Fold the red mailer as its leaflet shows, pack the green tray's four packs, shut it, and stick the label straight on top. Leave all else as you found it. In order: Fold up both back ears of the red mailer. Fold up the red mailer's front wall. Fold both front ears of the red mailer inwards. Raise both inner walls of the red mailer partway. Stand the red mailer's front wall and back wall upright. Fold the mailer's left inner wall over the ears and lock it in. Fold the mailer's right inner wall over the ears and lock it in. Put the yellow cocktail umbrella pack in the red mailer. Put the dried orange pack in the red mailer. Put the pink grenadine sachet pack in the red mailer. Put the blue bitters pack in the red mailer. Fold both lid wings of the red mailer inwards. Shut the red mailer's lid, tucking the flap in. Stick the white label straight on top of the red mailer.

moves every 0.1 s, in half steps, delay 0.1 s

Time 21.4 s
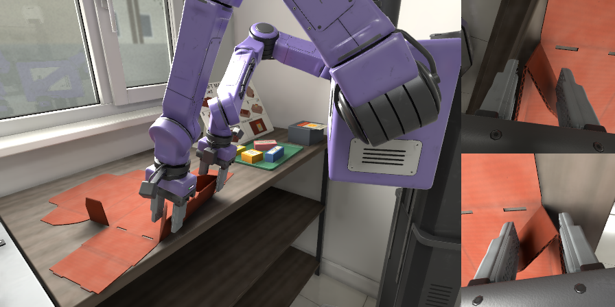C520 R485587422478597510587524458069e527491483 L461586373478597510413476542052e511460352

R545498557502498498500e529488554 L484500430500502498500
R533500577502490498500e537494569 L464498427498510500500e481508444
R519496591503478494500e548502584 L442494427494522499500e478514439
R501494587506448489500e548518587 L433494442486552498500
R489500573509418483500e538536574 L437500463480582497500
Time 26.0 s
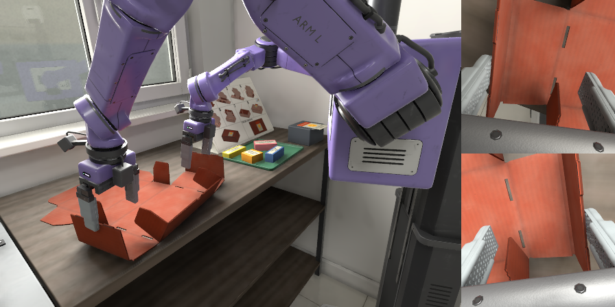C520 R470574438481598505546504589080e532500498 L438574374484598512543496590094e500473323

R464446425486500508480 L538448574513500494466
R461464422482500509500 L540466576518500491500
R462480424480500511500 L536482573520500491500
R474494449484500507500e485516481 L525492553516500493500
L512498526509500495500
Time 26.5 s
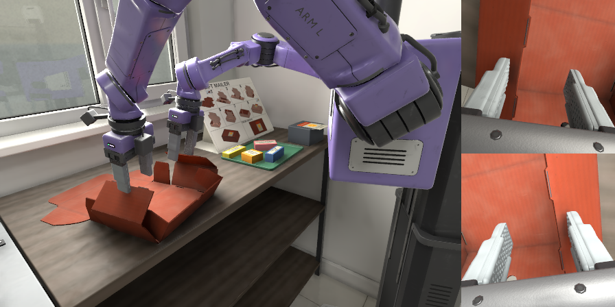C520 R462566422475597494545517587060e527499489 L446566389489597522543484589060e501470324

R497500495
hold
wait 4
R500502500
hold
hold
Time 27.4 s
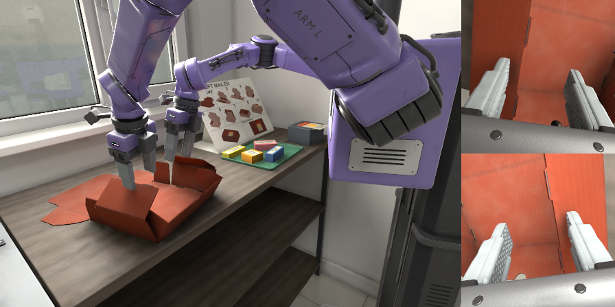C520 R462566421475597493545518587060e527500490 L446566390490597524543483589060e501471324

R498476500 L500474500
R498448500 L500448502
R498426500 L500426502
R500428502500504500500e509472497 L506432501500494498495
R492452513497524495500 L527470497498464489500
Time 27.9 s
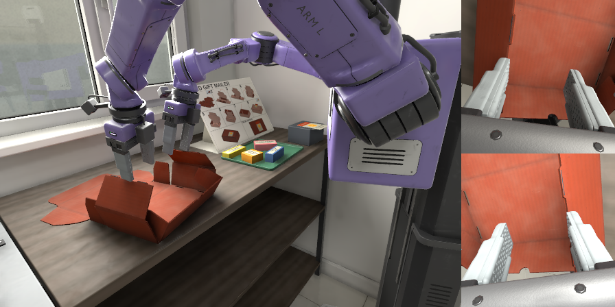C520 R461558421475597493545518587060e529495489 L446557390490597524543483589060e504468322

R479480527492546490500 L550514494496430479500
R469498537490564490500 L566546491492406474500
R468502543490570490503 L570554492490396474500
R470502542490572490500e498492487 L573554490490394478500
R471502540490570490509e494498487 L573554490487394480500
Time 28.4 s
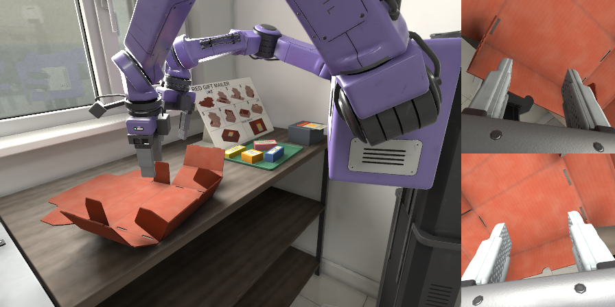C520 R456554428479598496576519562063e529492487 L458562389494599515484485598055e511459334

R471508538492570490500e493500484 L571556490487394481500
R469512537493570491510e491500480 L565560491487396483500
R469520537493570491500 L554572491488406488500
R472524534493572493512 L544580493489422492500
R475532528495572493500 L527578497492450497500
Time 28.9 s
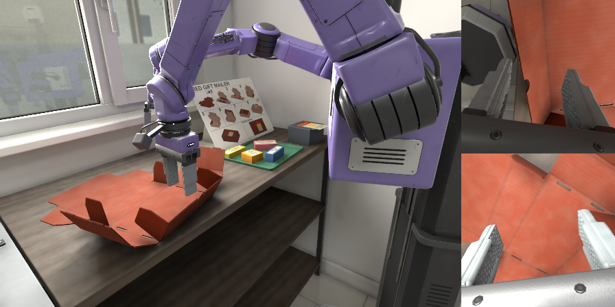C520 R451555435484599499597515517082e527492484 L471574387499600503423497563055e516456351

R477536525497572493500 L513568498496476499465
R480540521497570493500e483518471 L500540502
R483544517497568495500e484522475 L489512504500500500460
R483552515499556496500e484530477 L469490515500502500478
R483558513500540498500e483534479 L455486523
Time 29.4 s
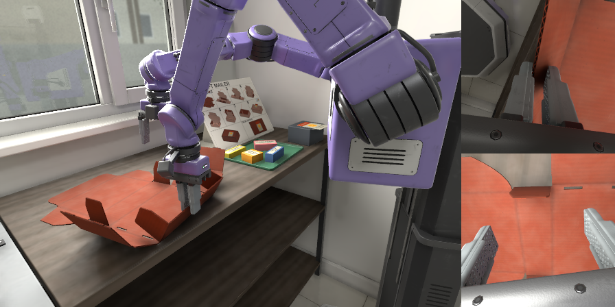C520 R445565441491600503590510459094e524496477 L473585387499600500410499544011e513461360

R482558511500522498500 L465500516
R482550509 L476506512
R489530506
hold
hold
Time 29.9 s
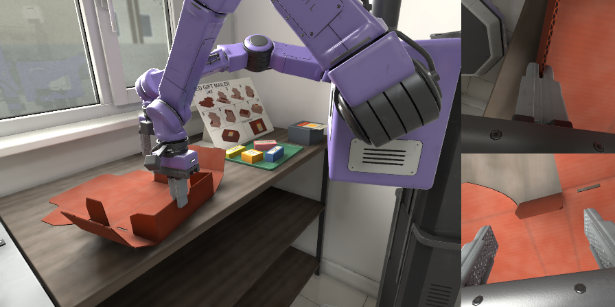C520 R442575443492600504584509446094e521502474 L468584390500600499410500545002e510463361

hold
hold
hold
R502530500
R504560499
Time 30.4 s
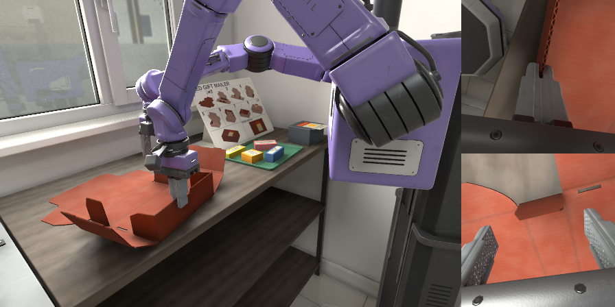C520 R442575443492600504584509447094e521502474 L468584390500600499410500545002e510463361

R506586499500502500500
R505584497
R511560496
R517526493
R528488491e508476522
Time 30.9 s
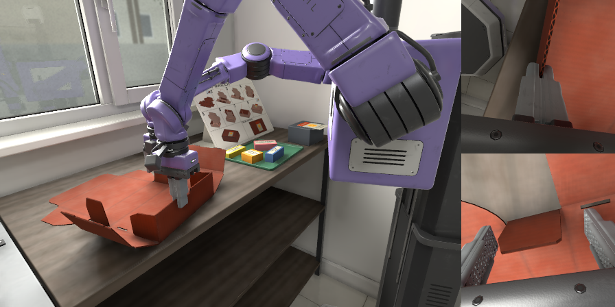C520 R444590442492600504584509446094e520507474 L468584390500600499410500545002e510463361

R539466486
R548454478
R553450473498500498500 L498506502
R557454465497500493500
R559460464496498489495
